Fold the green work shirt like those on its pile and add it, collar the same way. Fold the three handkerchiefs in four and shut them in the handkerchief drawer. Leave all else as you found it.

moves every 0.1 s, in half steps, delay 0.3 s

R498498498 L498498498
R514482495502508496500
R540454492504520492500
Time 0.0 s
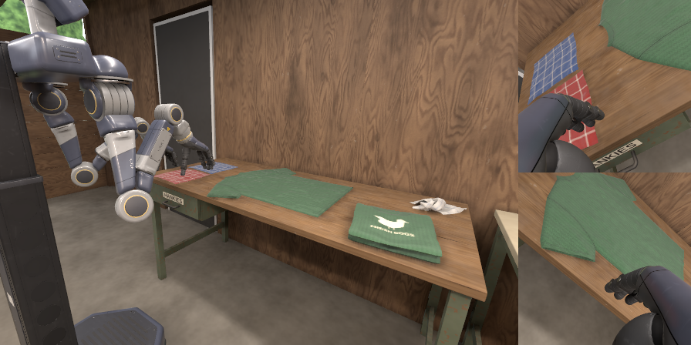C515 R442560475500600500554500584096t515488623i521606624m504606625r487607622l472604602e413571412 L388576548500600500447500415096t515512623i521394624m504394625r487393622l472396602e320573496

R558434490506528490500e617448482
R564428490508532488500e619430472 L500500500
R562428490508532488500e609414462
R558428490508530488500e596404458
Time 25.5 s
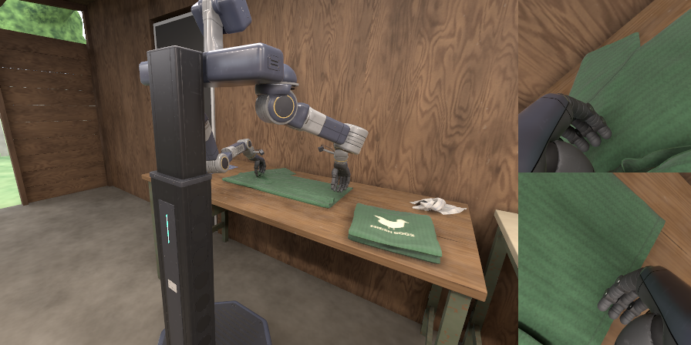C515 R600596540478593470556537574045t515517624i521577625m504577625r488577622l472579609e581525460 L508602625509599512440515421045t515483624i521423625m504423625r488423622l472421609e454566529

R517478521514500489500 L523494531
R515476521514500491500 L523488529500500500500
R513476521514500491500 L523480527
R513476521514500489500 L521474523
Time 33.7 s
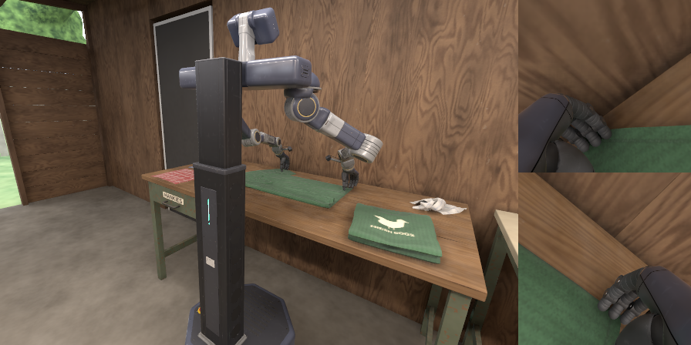C515 R627607576501600501560498580044t514517624i521577625m504577625r488577622l472579609e604537478 L549607670501600502440502420045t515483624i521424625m504424625r488423622l472421609e491542584

R496504496t502515498i500493500m500496500 L494504494t501485498i500506499m500503499
R496504494t503529493i499486498m500492499 L492504492t502472494i500513498m500507499
R496504494t505541484i499478495m501488497r500497500l500497500 Lt504462486i499520495m500511497r500502500l500503500
R494502494t504532486i499481495m501488497r500495500l500494500 L496502494t504467485i499520495m500512497r500504500l500505500
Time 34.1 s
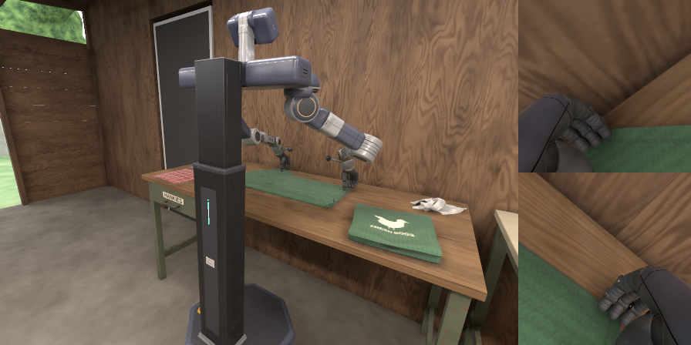C515 R627607576501600501560499580043t514518624i521576625m504576625r488574622l472577609e604537478 L549607670501600502440502420043t515482624i521424625m504424625r488426622l472424609e491542584

R494500494t501513495i500489497r500493500l500493500 L494500492t502484493i500512497m500509498r500506500l500507500
R494500494t500504500i500490498m500495500r500493500l500493500 L492500492t500496499i500509498m500505500r500507500l500507500
R494500494t500499502i500492499r500494500l500494500 L494500492t500500502i500508499m500503501r500506500l500506500
R494500494t499497503i500493499m500497501r500495500l501495500 L494500492t499504503i500506499r500505500l500505500
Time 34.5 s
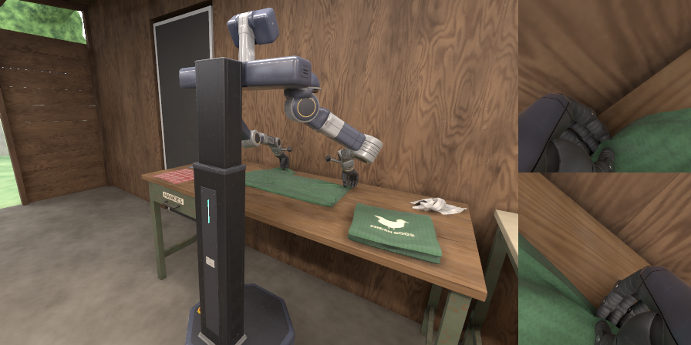C515 R626608575501600501560498580000t517549616i520564624m505564623r488568622l472569609e603537477 L548608669501600502440502420000t517450616i521438623m504437622r488432622l472431609e490545582

R496502494t499497502i500495499r500496500l501496500 Lt499504503m500502501r500504500l500504500
R494502494t499497502r500497500l500497500 L494502492t499505503i500504499r500503500
R494502492t500499501i500496499m500498500r500497500l500498500 L494502492t500501501i500504499r500502500l500502500
R494502492t500504499i500493498m500497499l500498500 L494502492t500494498i500507498m500503499r500502500
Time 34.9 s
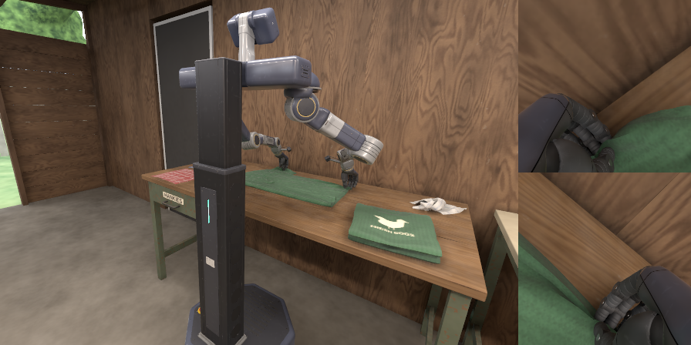C515 R626608575501600501560498580001t516545620i520562624m505562624r488561622l472563609e603538476 L548608668501600502440502420000t517453618i521439624m504439623r488439622l472437609e490547581

R494502494t501509497i500492498m500496499 Lt501490496i499508498m500504499l500502500
R494502494t502518491i500487495m500493497r500499500 L494502494t502482491i499513496m501506498r500502500
R494502492t503522488i499483494m500492497r500499500l500499500 L494502492t503477488i499516494m501507498
Rt504528483i499479491m500490496 Lt504472484i499520492m501508497r500502500l501501500
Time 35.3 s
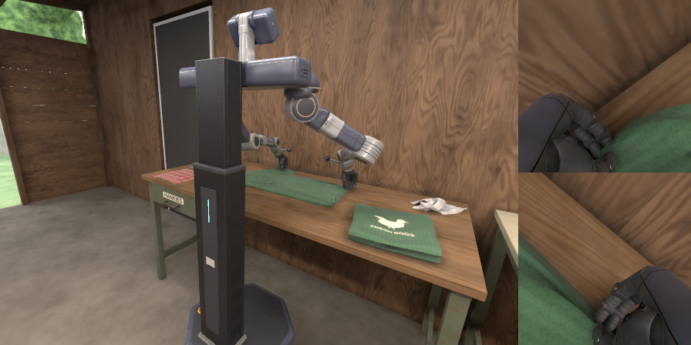C515 R625608574501600501560498580001t516544621i521560624m505560624r488558622l472560609e603538475 L547608667501600502440502420000t516455620i521441624m504441624r488442622l472440609e489548580

R496502494r500499500l500499500 L496502494r500502500l501502500
R496504496t504527484m500490496r500498500l500498500 Lt504475486m500508497r500502500l500503500
Rt504528482i498477490m501490495l500498500 Lt505471482i501524490m500510496r500502500
Rt504529482i498476490m501489496r500498500l500498500 L496504498t505470481r500502500
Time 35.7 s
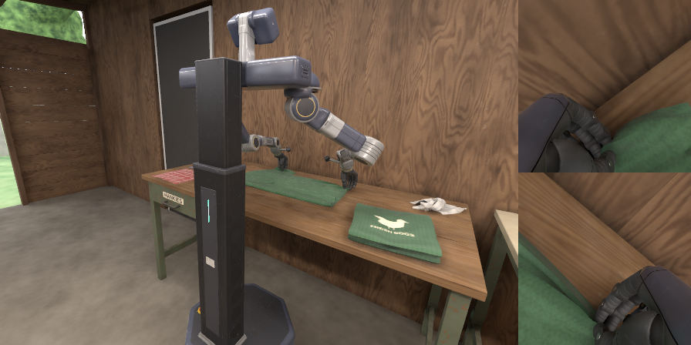C515 R625607573501600501560498580000t517547620i521561625m504558624r488557622l472559609e603538474 L547607666502600502440503420000t516454620i519440625m505443624r488444622l472441609e489549579

Rr500498500 Li501525489m500511495l500501500
Rt504529482m500489495l500499500
Ri499475489m500488494r500498500l500498500 Lt505469480r500501500l500501500
Li498526489r500501500l500501500
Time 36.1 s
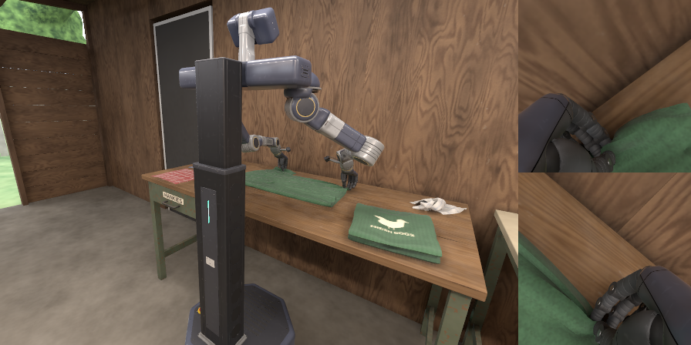C515 R624607573501600502560498580000t516548620i522560625m504557624r488555622l472557609e603538474 L547607666502600502440503420000t515453621i519440625m504443624r488446622l472444609e489549579

Rt506529481 Li498526489r500501500
Lm502508496r500501500l500501500
Ri500474489 Lt504470480i496526488r500501500
Li497527488
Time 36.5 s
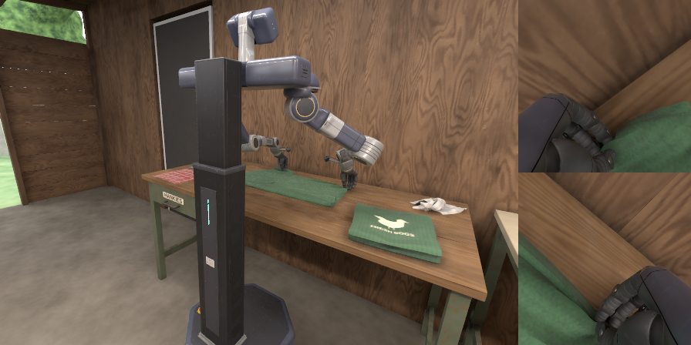C515 R624607573501600502560498580000t515549620i520560625m503557625r488553622l472555609e603538474 L546607666502600502440503420000t517452620i523440626m503447623r488447622l472445609e489549579

Rr500499500 Lm500509496
R500504496m502488494l500499500 L498504496
R500498494500500498500t507530481i501474488 L494496494t504469480r500501500l501501500
R498494492502502498500 L492486492500500500500
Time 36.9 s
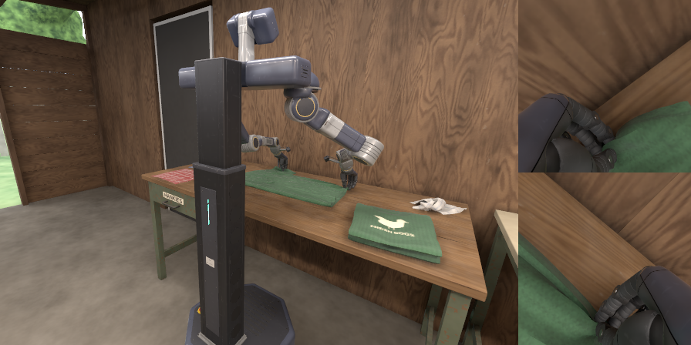C515 R624607573501600502560498580000t514549620i519560626m502557625r488553622l472555609e603538474 L547607666502600502440503420000t517452620i523440626m504447623r488448622l472446609e489549579

R494490492504502498500 L492478492
R494486492504500498500i500473488m502487494 L494472494502500498500t505468479m501509496l500501500
R494484494504500496500t506530480 L492474492i497528487
R496484494504500496500r500499500 L492476492502500498500
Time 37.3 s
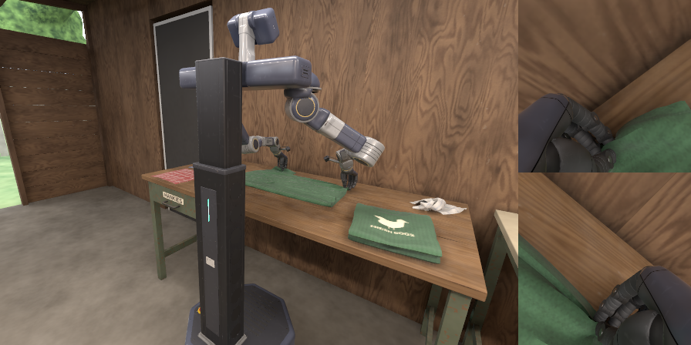C515 R624606572502600503560496580000t515549620i520560626m503557625r488552622l472554609e603539472 L546605665502600502440503420000t517452621i522440626m504447623r488449622l473447609e488552577

R496486496504500498500m502487494l500499500e502494494 L494476492r500501500
R496488496502500498500 L494478492502500500500
R496492496 L496486496
Rt506531480
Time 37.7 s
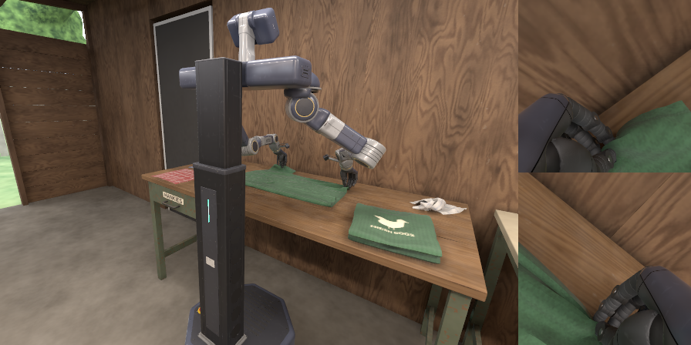C515 R623603571505600506560492580000t515549620i520560626m503556625r488552622l472553609e602539469 L545599663503600504440505420000t517452621i523440626m503448624r488449622l473448609e487554574

hold
R498498500
Ri499472487
hold
L498498500
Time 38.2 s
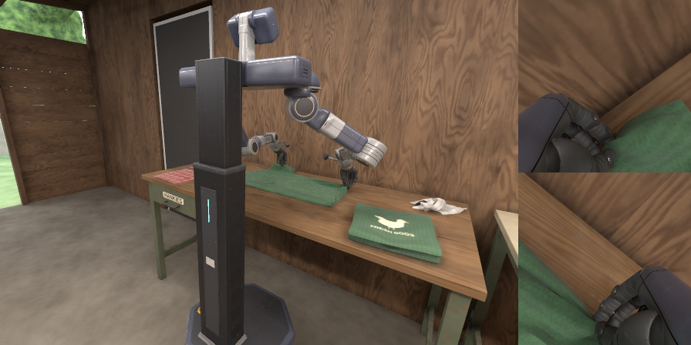C515 R623603571505600506560492580000t515549620i520561626m503557626r488551622l472553609e602539468 L544598663503600504440505420000t517452621i523440626m503448624r488450622l473448609e487554574

Rr500499499
L498498500
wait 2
R496496494504500496500 L490484488502500496500
R492494492508500494500 L481470477504500494500
R490492490510500492500 L477466471506500496500
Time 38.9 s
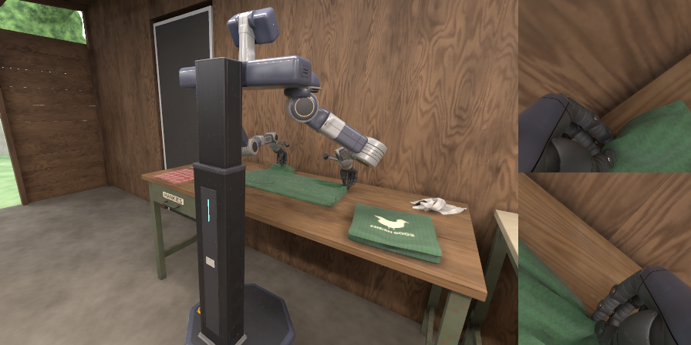C515 R623602571505600506560492580000t516550620i522560626m503556626r488550621l472553609e603539468 L544598663503600504440505420000t517452621i523440626m503448624r488450622l473448609e487554574

R490492490510500492500 L479466471506500496500
R490494490508500494500 L479470471506500494500
R492494492508500494500 L477472471506500494500
R492494490510500492500 L475472469506500496500
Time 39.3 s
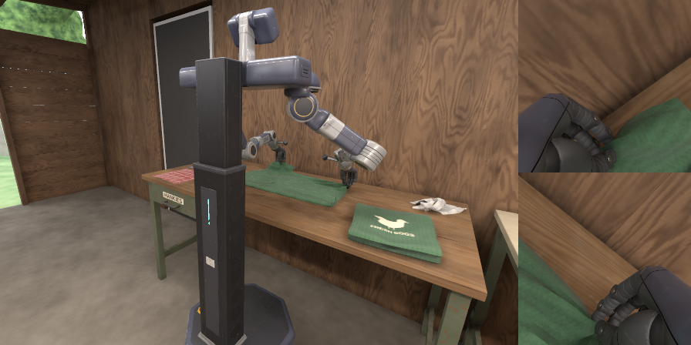C515 R622601570510599512559484579000t516550620i522560626m503556626r488550621l472553609e599543463 L541592659506600508440510420000t517452621i523440626m503448624r488450622l473448609e484560567

R490492490510500492500 L475474467506500496500
R490494490508500492500 L475476465506500494500
R490494490508500492500 L473478465506500494500
R490496488510500492500 L469482463508500494500
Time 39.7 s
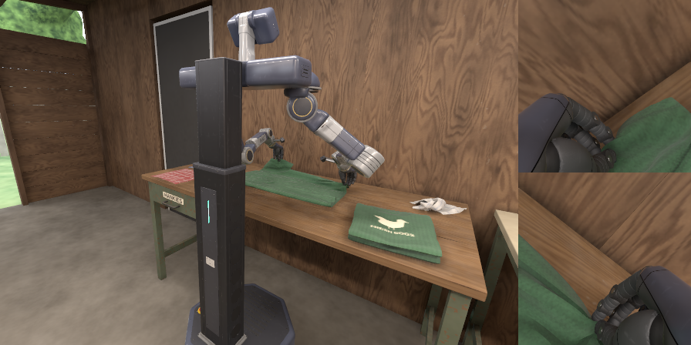C515 R621600568514597519558476578000t516550620i522560626m503556626r488550621l472553609e595547458 L536586653509599513441516421000t517452621i523440626m503448624r488450622l473448609e479565560

R491496486510500492500 L469486461508500492500
R490496488510500492500m502487493 L470488459508500492500
R490496488510500492500e473520481 L468490459508500492500
R488498488510500492500 L468496459510502492500
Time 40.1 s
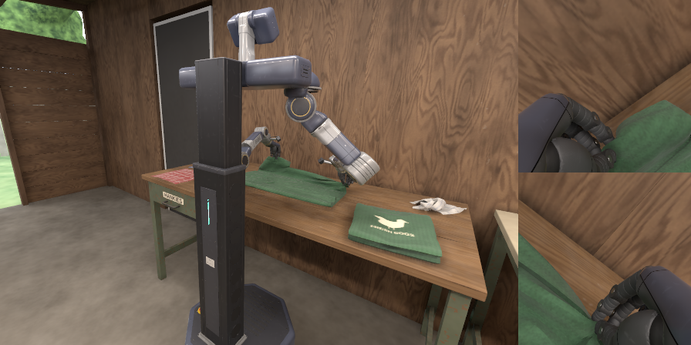C515 R619599566520594526557467575000t516550620i522560626m503556626r488550621l472553609e588553453 L531582645514597519442524422000t517452621i523440626m503448624r488450622l473448609e473570552

R489498486510500492500m500486493 L468498457510502492500
R489500486510500492500 L466502455510500492500t504468479
R488498488510500492500 L464506455510500492500
R490500488510500492500 L466508455510500492500
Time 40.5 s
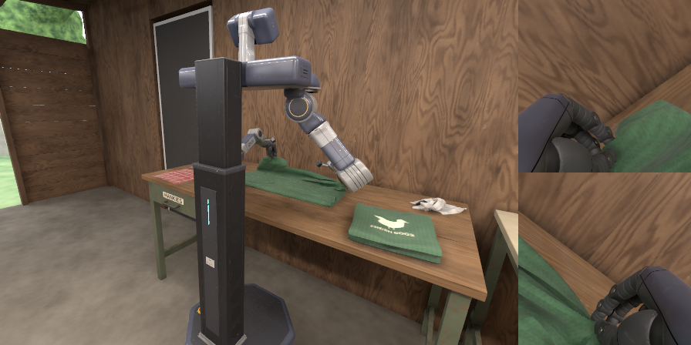C515 R617598564525591533555458573000t516550620i523559626m505557626r488550621l472553609e580558448 L524580636520594526443533425000t517452621i523440626m503448624r488450622l473448609e463574541

R490500488510500492500 L468510457510500492500
R491502486510500492500 L468516457510500492500
R489502486510500492500 L468518457510500492500
R489502486510500492500 L470520459510500490500
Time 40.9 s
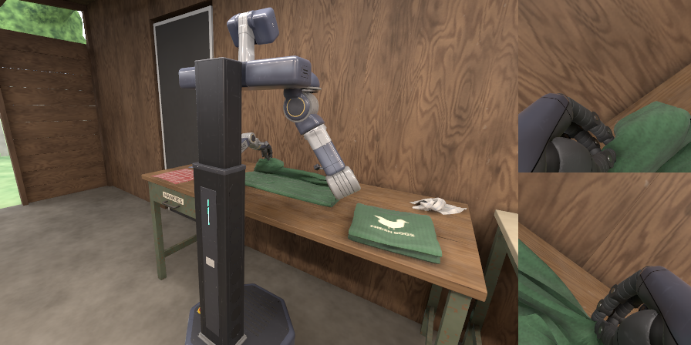C515 R616598561531586541551448568000t516550620i523560626m504556626r488550621l472553609e569563445 L516582625526590535446543428000t517451621i523440626m503448624r488450622l473448609e450575528

R490502488510500494500e454512496 L469522461510500492500
R492504488508500494500e478502491 L471524463510500492500
R490506488508500494500e497494486 L475526465510500492500
R490508488508500494500e509490482 L477530467510500492500
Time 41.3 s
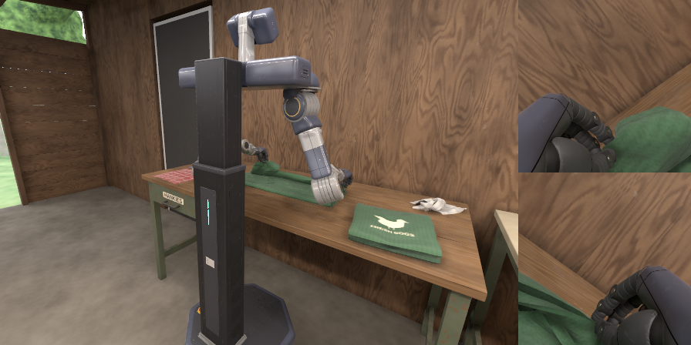C515 R614598558536581547549441564000t516550620i523559626m504556626r488550621l472553609e556567443 L510585618531586541449551431000t517451621i523439626m503448624r488450622l473448609e437571515

R490506488508500494500e515488481 L477530471508500492500
R490506488508500494500e517488483 L477532473508500492500
R490504488508500492500e515488485 L479532473508500494500
R490504490508500492500e521486487 L481532473508500494500
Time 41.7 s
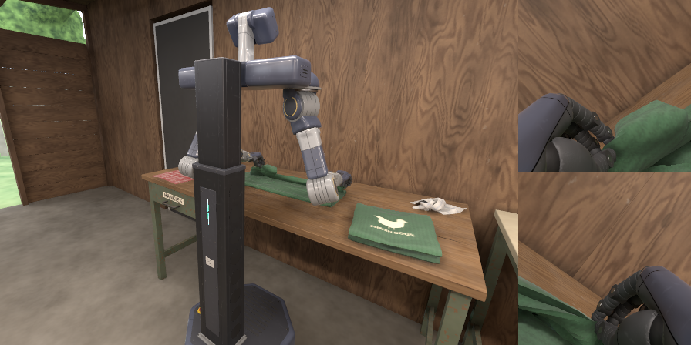C515 R612600556539576552546435561000t516550620i523559626m504556626r488550621l472553609e557566440 L505591611535581547452559436000t517451621i523439626m503448624r488450622l473448609e426565507

R492504490508500494500 L483530475508500494500
L489518486506500496500
R498500498
hold
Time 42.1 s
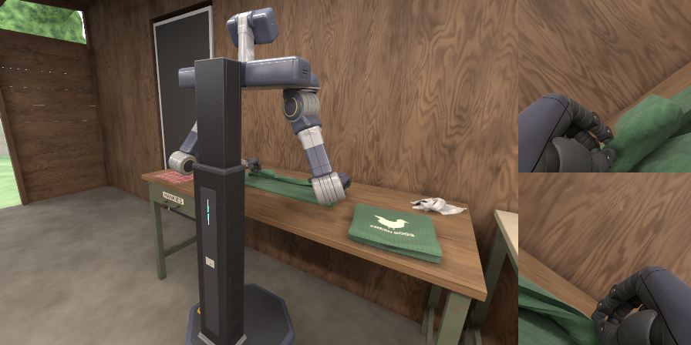C515 R610601554543571556542429557000t516550620i523559626m504556626r488550621l472553609e561563437 L501598605539576552455565439000t517451621i523439626m503448624r488450622l473448609e418560506

hold
hold
L498500498
hold
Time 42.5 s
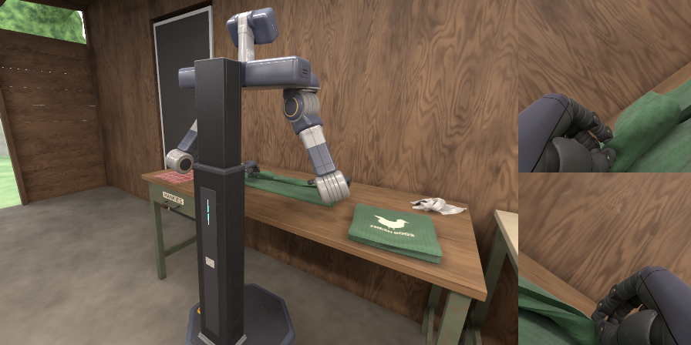C515 R610601554543570557542428556000t516550620i523559626m504556626r488550621l472553609e562562437 L500600604540574554455567441000t517451621i523439626m503448624r488450622l473448609e418560506

R500498500
hold
hold
hold
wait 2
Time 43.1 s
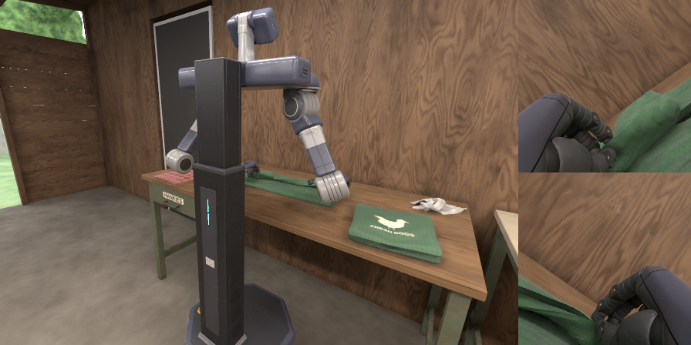C515 R610601554543570557542428556000t516550620i523559626m504556626r488550621l472553609e562562437 L500600604540574554455567441000t517451621i523439626m503448624r488450622l473448609e418560506

hold
R496500496
R492500492e516488493
R492500490e524484491
R492500490e520486491 L500502500
R492500490e516488493
R492500492e514488495
Rt503521488i497479491m500490495r500502501l500501500e514490497 L498500498498500500500t502478487i497523491m501506497r500498500l500499500
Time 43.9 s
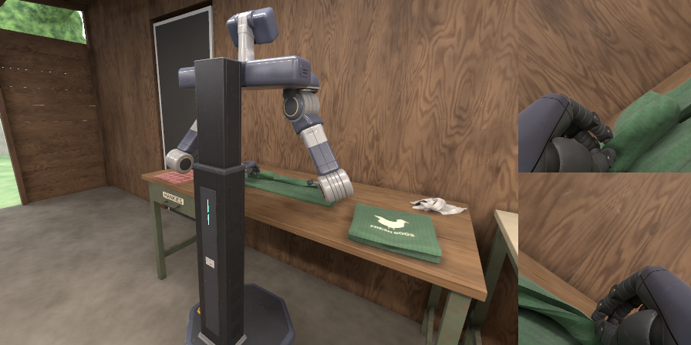C515 R609602552543570557542428556000t516550620i523559626m504556626r488550621l472553609e565560435 L500600604540574554455567441000t517451621i523439626m503448624r488450622l473448609e418560506

R498498496498500502500t501500499i498491496m500497497r500506501l500506500 L498500498496500502500t499498499i498511496m501498500r500493500l500494500
Rt500485504i499499499m500503499r500509500l500508500e514492497 L498498498t498513503i498502498m501493501r500492500l500491500
R498496498498500502500t500483504i500499499 L498496498498500502500t498515504i498502499r500493500l500494500
R496496500498498502500t500480504i500504500m500507500r500507500l500507500e516490499 L498498500496500504500t498520503i498497499m500490501r500493500l500492500
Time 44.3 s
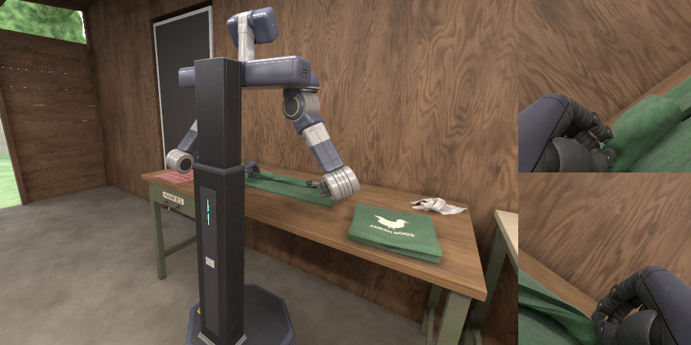C515 R608602551543570557542429556000t515550620i521560626m503556626r488552622l472553609e568558434 L500600604540575553455566440000t517451621i523439627m503447624r488449622l473447609e418560506

R498496498498500502500t500490501i500504500m500504500e518488499 L498498500496500504500t499510501i499496500m500495500l500495500
R498498498498500502500t500494500i500506500m500505500r500506500l501507500e518490501 L500498500496500502500t500506500i500494500m500495500r500494500l500493500
R498498498496500502500e516490501 L500498498496500502500m500497500r500495500
Rt500496500i500505500m500505500r500505500l500505500e516490501 L498498498496500502500t500504500i500495500m500495500r500494500l500495500
